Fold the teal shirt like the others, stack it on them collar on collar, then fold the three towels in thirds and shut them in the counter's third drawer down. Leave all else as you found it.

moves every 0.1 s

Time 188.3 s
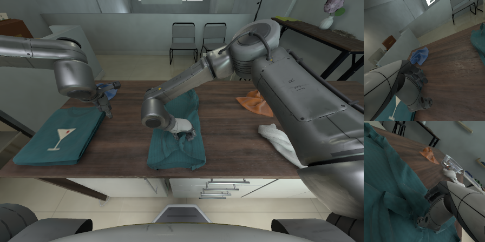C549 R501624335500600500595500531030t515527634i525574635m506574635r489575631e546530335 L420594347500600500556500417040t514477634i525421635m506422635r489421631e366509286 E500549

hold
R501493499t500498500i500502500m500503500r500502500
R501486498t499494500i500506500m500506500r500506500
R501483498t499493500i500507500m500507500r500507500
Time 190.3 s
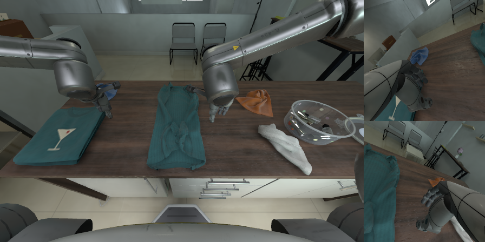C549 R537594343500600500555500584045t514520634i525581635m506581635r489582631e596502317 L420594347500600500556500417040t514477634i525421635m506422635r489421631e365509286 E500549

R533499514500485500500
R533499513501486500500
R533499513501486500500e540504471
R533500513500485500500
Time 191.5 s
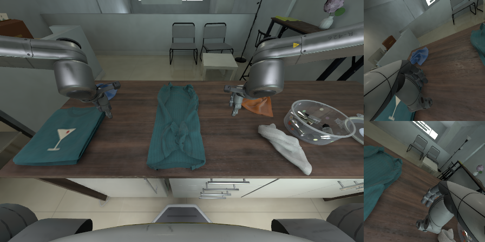C549 R558594352500600501525499597045t514520634i525581635m506581635r489582631e624505297 L420594347500600500556500417040t514477634i525421635m506422635r489421631e365509286 E500549

R499499499
hold
hold
hold
B500500499
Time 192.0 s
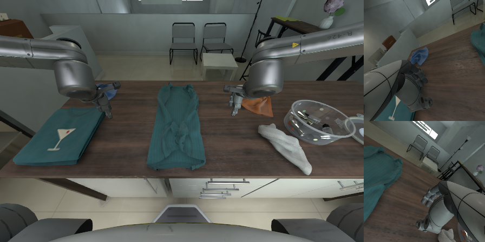C549 R557594352500600501525499597045t514520634i525581635m506581635r489582631e624505297 L420594347500600500556500417040t514477634i525421635m506422635r489421631e365509286 E500549

B500500490
B500500475
B500500458
B500500444
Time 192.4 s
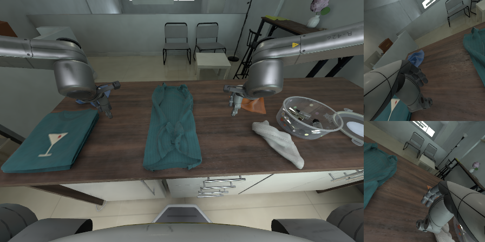C549 R558594352500600501525499597045t514520634i525581635m506581635r489582631e625505297 L420594347500600500556500417040t514477634i525421635m506422635r489421631e366509286 E500549

B500500436
B500500434
R500499498 B500500437
B500500447
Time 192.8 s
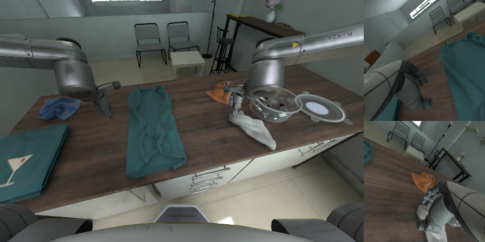C549 R557594352500600501525499597045t514520634i525581635m506581635r489582631e624505297 L420594347500600500556500417040t514477634i525421635m506422635r489421631e365509285 E500549

B500500461
B500500479
hold
hold
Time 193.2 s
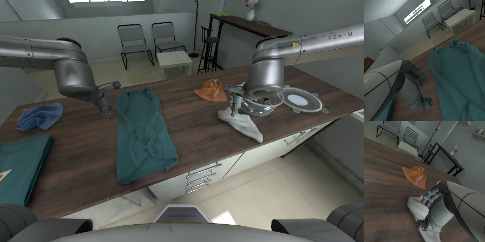C549 R557594352500600501525499597045t514520634i525581635m506581635r489582631e624505297 L420594347499600500557500418040t514477634i525421635m506422635r489421631e365509286 E500549

hold
hold
hold
L492502514500496500500
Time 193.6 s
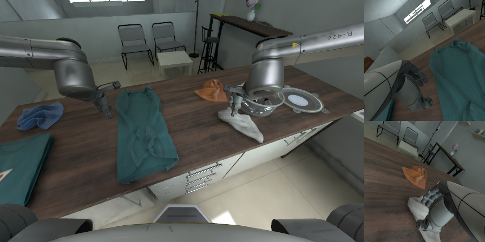C549 R557594352500600501525499597045t514520634i525581635m506581635r489582631e624505297 L420594347500600500556500417040t514477634i525421635m506422635r489421631e365509286 E500549

L482505528500492500500
L478506535500490500500
L478506535501489500500
L478506535501489500500
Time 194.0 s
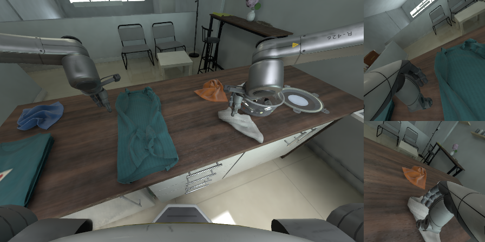C549 R557594352500600501525499597045t514520634i525581635m506581635r489582631e624505297 L412597361500600499567500426040t514477634i525421635m506422635r489421631e367511290 E500549

L478505534501490500500
L478505534501490501500e512506520
L478505535501490501500e513506521
L479505536501490500500e514508522
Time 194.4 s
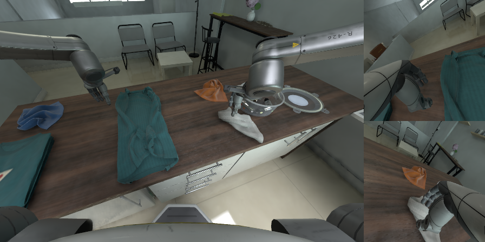C549 R557594352500600501525499597045t514520634i525581635m506581635r489582631e624505297 L402599376500600499577500437040t514477634i525421635m506422635r489421631e371514298 E500549

L479505535501490500500
L478506534501489501500
L478505535501489501500
L478505535501490500500
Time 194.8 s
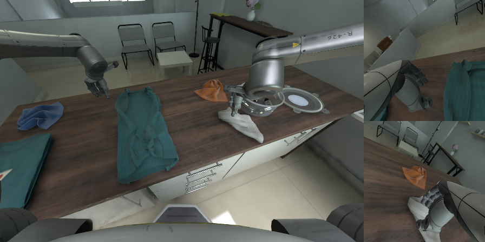C549 R557594352500600501525499597045t514520634i525581635m506581635r489582631e624505297 L393602391500600499586499449040t514477634i525421635m506422635r489421631e377519306 E500549

L480505532501491500500
L488503520502494501500
L496500507
hold
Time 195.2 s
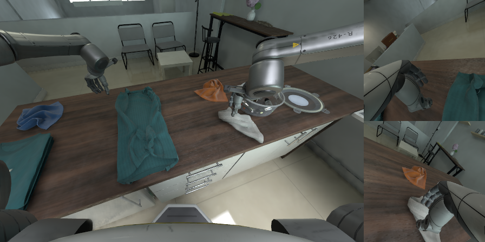C549 R557594351500600501525499597045t514520634i525581635m506581635r489582631e624505297 L388604400500600499590500457040t514477634i525421635m506422635r489421631e381523312 E500549

hold
L501498499500500500500
L501499499
L503505502500497500500
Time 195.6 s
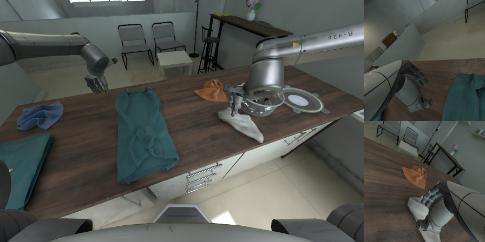C549 R557594352500600501525499597045t514520634i525581635m506581635r489582631e624505297 L388604400500600500590500457040t514477634i525421635m506422635r489421631e381523312 E500549

L507514508500490500500
L511520513500485500500
L513523514500484500500
L513523513500484500500
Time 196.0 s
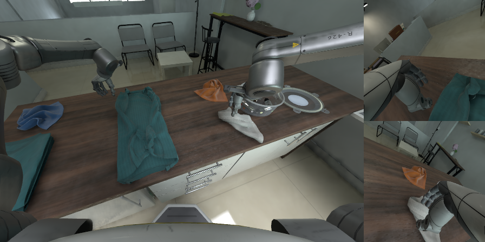C549 R557594352500600501525499597045t514520634i525581635m506581635r489582631e624505297 L391611405500600500596500472040t514477634i525421635m506422635r489421631e390530321 E500549

L512522513500485500500
L509520510501488501500
L505519504
L501517500
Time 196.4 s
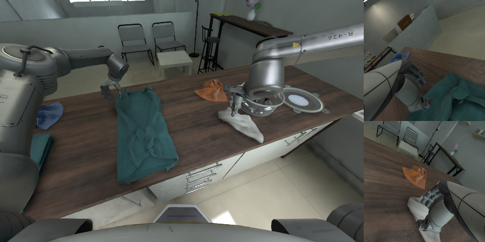C549 R557594351500600501525499597045t514520634i525581635m506581635r489582631e624505297 L395621410500600500600500491040t514477634i525421635m506422635r489421631e400539327 E500549

L499517498500500500500
L500512498
hold
hold
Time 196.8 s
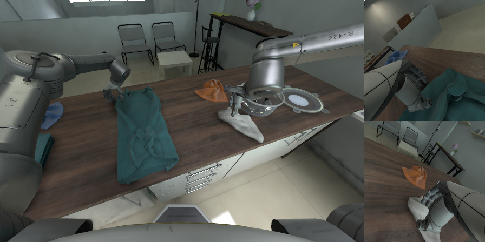C549 R557594351500600501525499597045t514520634i525581635m506581635r489582631e624505297 L395627410500600499600500491040t514477634i525421635m506422635r489421631e401543328 E500549

L500499498
hold
L500499499t501496500i500504500m500503500r500503500
Lt501494500i500505500m500505500r500504500
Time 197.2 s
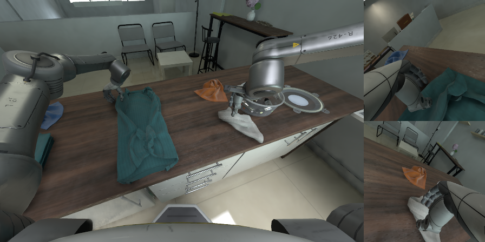C549 R557594351500600501525499597045t514520634i525581635m506581635r489582631e624505297 L395627410500600499600500491036t514475634i525424635m506423635r489422631e401543328 E500549

Li500505500m500505500r500504500
Lt501496500i500505500m500505500r500504500
Lt501496500i500505500m500505500r500504500
Li500505500m500505500r500504500
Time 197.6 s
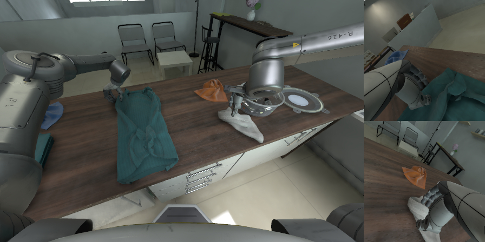C549 R557594351500600501525499597045t514520634i525581635m506581635r489582631e624505297 L395627410500600499600500491024t515470634i525430635m506430635r489428631e401543328 E500549

Lt501496500i500505500m500505500r500504500
Li500505500m500505500r500504500
Lt501496500i500505500m500505500r500504500
Lt501496500i500505500m500505500r500504500
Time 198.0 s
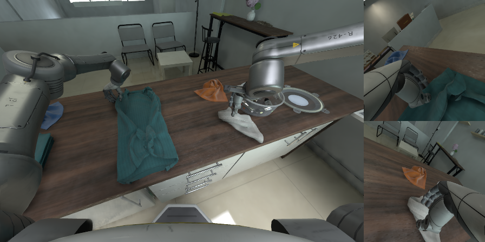C549 R557594351500600501525499597045t514520634i525581635m506581635r489582631e624505297 L395627410500600499600500491014t516466634i525436636m506436635r489433631e401543328 E500549

Lt501496500i500506500m500505500r500504500
Lt501496500i500506500m500505500r500504500
Lt501496500i500506500m500505500r500504500
Lt501496500i500506500m500505500r500504500
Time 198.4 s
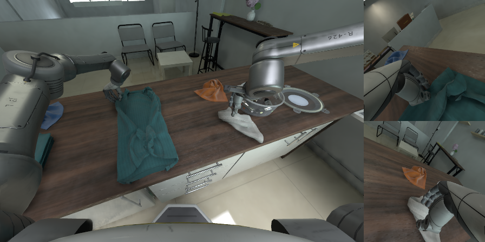C549 R557594351500600501525499597045t514520634i525581635m506581635r489582631e624505297 L395627410500600499600500491004t516462634i525443636m506442636r489438631e401543328 E500549

Lt501495500i500507499m500506500r500504500
Lt501495500m500506500r500504500
Lt501494499m500506499r500505500
Lt501488497i498507498m500505498r500506500
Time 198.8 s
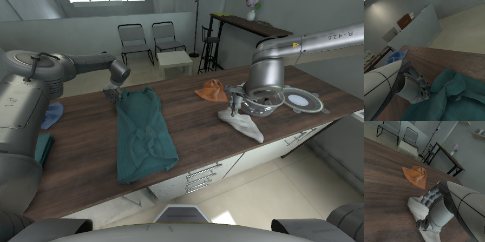C549 R557594351500600501525499597045t514520634i525581635m506581635r489582631e624505297 L395627410500600500600500491000t516462635i526446636m507446637r489443631e401543328 E500549

Lt503472489i495515493m499509494r500507500
Lt506458480i493523489m499513492
Lt506456476i493526486m499515491
Lt506456476m500513493
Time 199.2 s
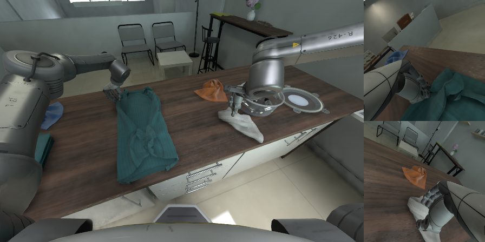C549 R557594351500600501525499597045t514520634i525581635m506581635r489582631e624505297 L395627410500600500600500491000t517460635i525445636m504448635r489449631e401543328 E500549

Lt506457476
Lt506457477
Lt506457477i491526487
Lt506457476
Lt506457476
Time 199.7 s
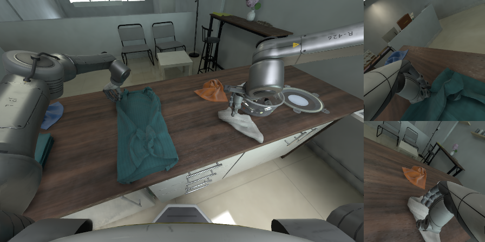C549 R557594351500600501525499597045t514520634i525581635m506581635r489582631e624505297 L395627410500600499600500491000t517459635i527446636m506447636r489449631e401543328 E500549

L500498499t506457476m499514492
L501494499t506457476
L503491499t506457476m499514492
L503489499t506456476
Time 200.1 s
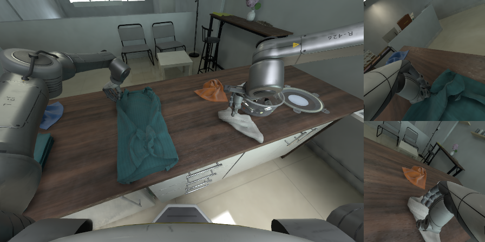C549 R557594351500600501525499597045t514520634i525581635m506581635r489582631e624505297 L396624410500600499600500491000t517459635i527446636m507447636r489449631e401542328 E500549

L503489500t506456476i491525487
L503489500t506456476
L505489501500501500500t506456476
L509486502500503500500t506457477
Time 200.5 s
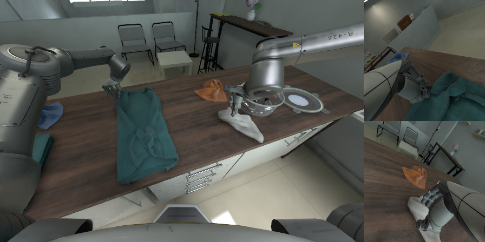C549 R557594351500600501525499597045t514520634i525581635m506581635r489582631e624505297 L397621410500600500600500490000t517459635i527446636m506447636r489449631e402539328 E500549

L513485503500506500500t506457477
L515484503500507500500t506457477
L514486503500506500500t506457477
L508491501t506457477
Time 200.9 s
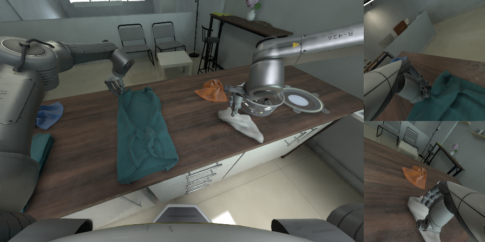C549 R557594351500600501525499597045t514520634i525581635m506581635r489582631e624505297 L403614412500600499598500481000t517459635i526446636m506447636r489449631e403535328 E500549

Lt506457477
Lt506457477
Lt506457477
Lt506457477
Lt506457477
Lt506457477
L499498499t506457477
L495493498t506457477
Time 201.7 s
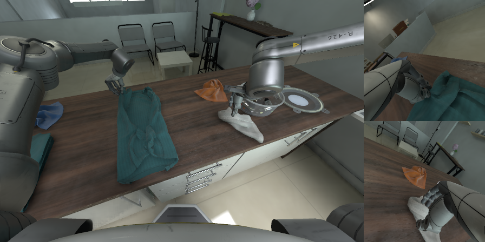C549 R557594351500600501525499597045t514520634i525581635m506581635r489582631e624505297 L403614412500600499598500481000t517459635i526446636m506447636r489449631e403535328 E500549

L491487497t506457477
L489484497501500499500t506457477
L489485497t506457477
L490486497t506457477
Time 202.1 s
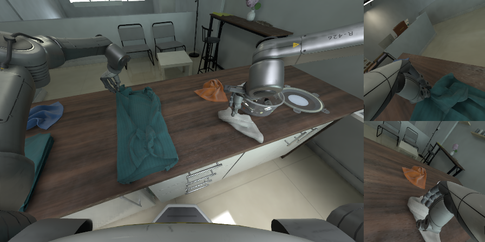C549 R557594351500600501525499597045t514520634i525581635m506581635r489582631e624505297 L399609412501600500598499481000t517459635i526446636m506447636r489449631e400532326 E500549

L490486497t506457477
L489487497t506457477
L489488496t506457477
L488488496t506457477
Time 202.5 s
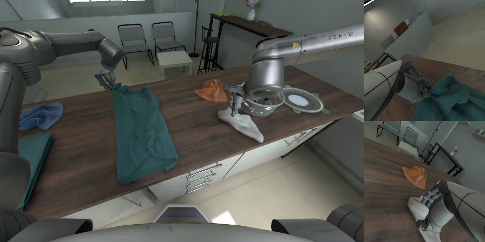C549 R557594351500600501525499597045t514520634i525581635m506581635r489582631e624505297 L395604411501600500598499481000t517459635i526446636m506447636r489449631e396529324 E500549

L490490496t506457477
L494494497t506457477
Lt506457477
Lt506457477
Lt506457477
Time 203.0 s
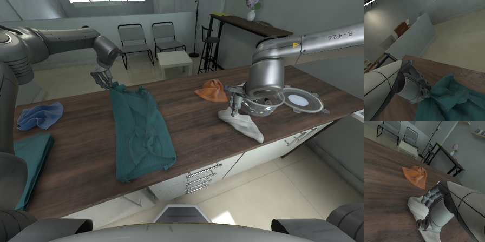C549 R557594351500600501525499597045t514520634i525581635m506581635r489582631e624505297 L392601410501600500598499481000t517459635i527446636m506447636r489449631e395528323 E500549

Lt506457477
Lt506457477
Lt506457477
Lt506457477
Lt506457477
Lt506457477
Lt506457477
L504500500500501500500t506457477
L513504503500502501500t506457477
L520507506500502501500t506457477
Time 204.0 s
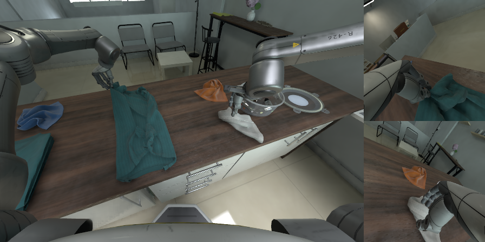C549 R557594352500600501525499597045t514520634i525581635m506581635r489582631e624505297 L394602411500600500598500480000t517459635i527446636m506447636r489449631e396528324 E500549

L523507507500502500500t506457477
L524507506500503500500t506457477
L524507506501503500500t506457477
L521509505501503500500t506457477
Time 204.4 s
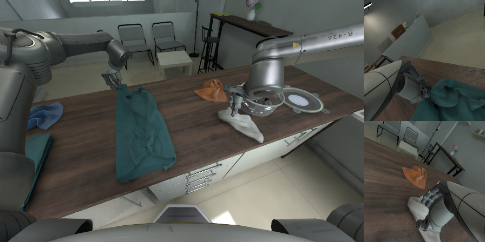C549 R557594351500600501525499597045t514520634i525581635m506581635r489582631e624505297 L404606414500600500597500476000t517459635i526446636m506447636r489449631e402531327 E500549

L518513504500504500500t506457477
L516516504500504500500t506457477
L515516504500504500500t506457477
L514516504501505500500t506457477
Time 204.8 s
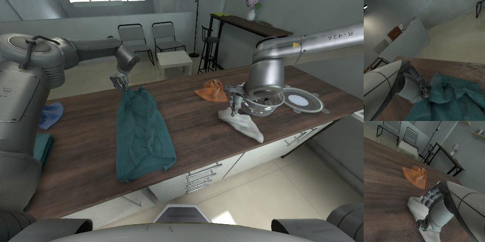C549 R557594351500600501525499597045t514520634i525581635m506581635r489582631e624505297 L411612417500600500596500471000t517459635i526446636m506447636r489449631e407535330 E500549

L514517503501505500500t506457477
L513516503500504500500t506457477
L509512502500503500500t506457477
L505510500500502500500t506457477
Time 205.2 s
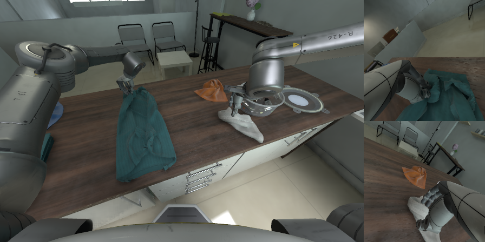C549 R557594351500600501525499597045t514520634i525581635m506581635r489582631e624505297 L416619419500600500594500465000t517459635i526446636m506447636r489449631e411539332 E500549

L504510500500502500500t506457477
L504510500500502500500t506457477
L504510500501503500500t506457477
L503508500t506457477
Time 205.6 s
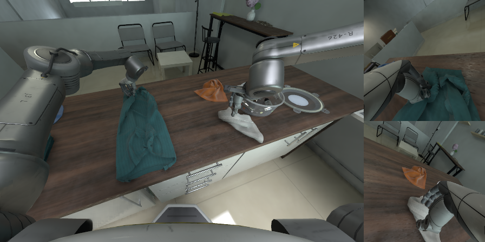C549 R557594351500600501525499597045t514520634i525581635m506581635r489582631e624505297 L418624419500600500593500462000t517459635i526446636m506447636r489449631e412542332 E500549

L502504499t506457477
Lt506457477
Lt506457477
Lt506457477
Lt506457477
Lt506457477
Lt506457477
Lt506457477
Lt506457477
Lt506457477
L499499499t506457477
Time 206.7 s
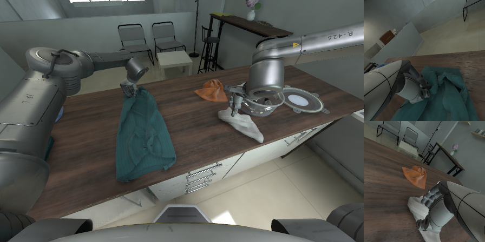C549 R557594351500600501525499597045t514520634i525581635m506581635r489582631e624505297 L418625419500600500592501461000t517459635i526446636m506447636r489449631e412542333 E500549

L495491498t506457477
L490481496t506457477
L487475495t506457477
L486474495499500499500t506457477
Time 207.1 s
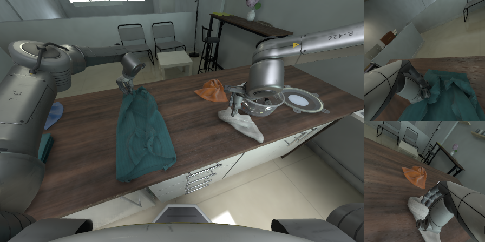C549 R557594351500600501525499597045t514520634i525581635m506581635r489582631e624505297 L414617418500600500592500461000t517459635i526446636m506447636r489449631e408538331 E500549

L483478494t506457477
L480485493500501500500t506457477
L478489492500502500500t506457477
L477489491500503500500t506457477
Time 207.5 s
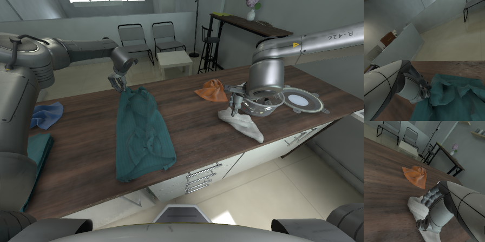C549 R557594351500600501525499597045t514520634i525581635m506581635r489582631e624505297 L406611416500600500591500460000t517459635i526446636m506447636r489449631e401533327 E500549

L477489492t506457477
L478489492500502500500t506457477e488492492
L485493494t506457477
L494496497t506457477
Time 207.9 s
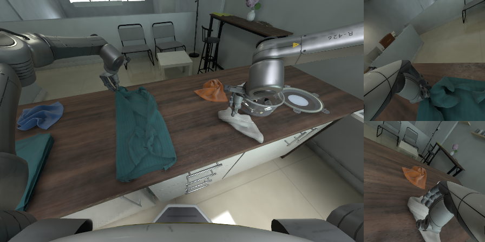C549 R557594352500600501525499597045t514520634i525581635m506581635r489582631e624505297 L399608414500600500590500457000t517459635i526446636m506447636r489449631e395529323 E500549

Lt506457477
Lt506457477
Lt506457477
Lt506457477
Lt506457477
Lt506457477
Lt506457477
Lt506457477
Lt506457477
Lt506457477
Lt506457477
L499499498t506457477
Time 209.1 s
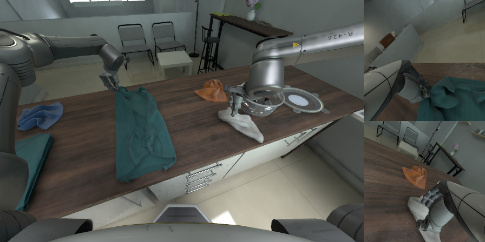C549 R557594351500600501525499597045t514520634i525581635m506581635r489582631e624505297 L399608414500600500590500457000t517459635i526446636m506447636r489449631e395529323 E500549

L494502497500502500500t506457477
L487506496500504500500t506457477
L483508495500505500500t506457477
L483508495501505500500t506457477
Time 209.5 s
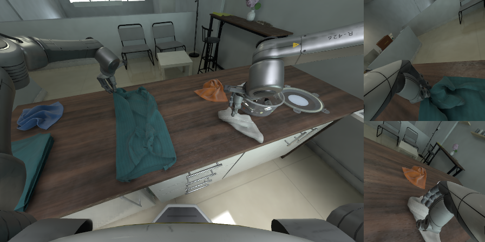C549 R557594351500600501525499597045t514520634i525581635m506581635r489582631e624505297 L393611412500600500588500452000t517459635i526446636m506447636r489449631e391530321 E500549

L483508494501504500500t506457477
L484509494500504500500t506457477
L486511496500504500500t506457477
L489515497500505500500t506457477
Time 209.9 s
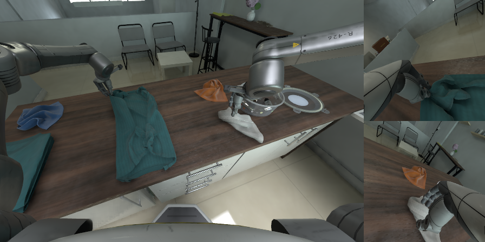C549 R557594352500600501525499597045t514520634i525581635m506581635r489582631e624505297 L387616411500600500585500447000t517459635i526446636m506447636r489449631e387532319 E500549

L490518497500505500500t506457477
L490518498501504500500t506457477
L490517498501504500500t506457477
L491516497500505500500t506457477
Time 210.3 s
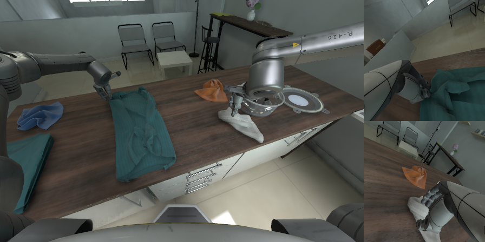C549 R557594352500600501525499597045t514520634i525581635m506581635r489582631e624505297 L383624411500600500581500441000t517459635i526446636m506447636r489449631e384536317 E500549

L494511497t506457477
Lt506457477
Lt506457477
Lt506457477
Lt506457477
Lt506457477
Lt506457477
Lt506457477
Lt506457477
Lt506457477
Lt506457477
Lt506457477
Lt506457477
Lt506457477
Lt506457477
Lt506457477
Lt506457477
Lt506457477
Lt506457477
Lt506457477
Lt506457477
Lt506457477
Lt506457477
Lt506457477
Lt506457477
Lt506457477
Lt505462481i493521490m500510494r500497500
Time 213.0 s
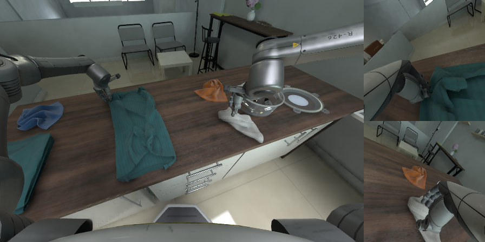C549 R557594352500600501525499597045t514520634i525581635m506581635r489582631e624505297 L381626410500600500580500440000t517459635i526446636m506447636r489449631e383538317 E500549

Lt501483493i497504497m501497498r499488501
Lt498506499i500485501m501483500r500482501
Lt498514500i500482500m500481500r500481500
Lt497518501i499482499m499482500
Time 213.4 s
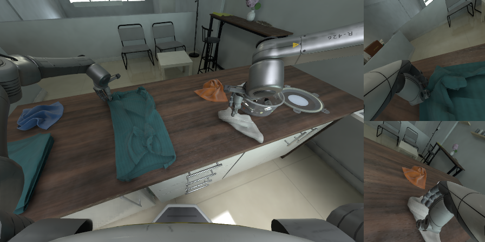C549 R557594352500600501525499597045t514520634i525581635m506581635r489582631e624505297 L381626410500600500580500440013t516462634i526434636m507433635r489432632e383538317 E500549

Lt498511501i499491499m499492500
Lt499503500i499498500m500498500r500498500
Li500501500
hold
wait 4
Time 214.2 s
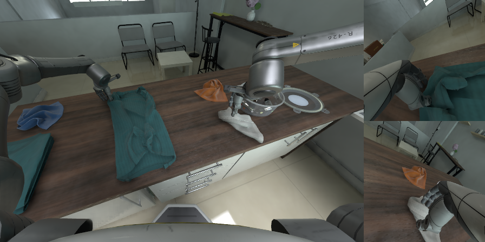C549 R557594352500600501525499597045t514520634i525581635m506581635r489582631e624505297 L382626410500600500580500440030t515473634i525426635m507426635r489426631e383538317 E500549

hold
L501498499
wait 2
L501497499r500499500
L501489498500501500500t499504500i500496500m500497500r500496500
L500479498501503500500t499507500i500493500m500493500r500492500
